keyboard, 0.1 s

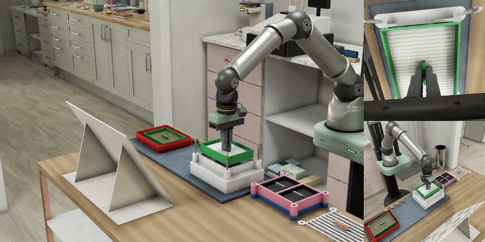R 132 650 1607, 0 100 -1, -83 0 -56, 5. Base. Camera 771, -1 33 94, 100 2 0

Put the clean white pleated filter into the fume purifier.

> f3 x5
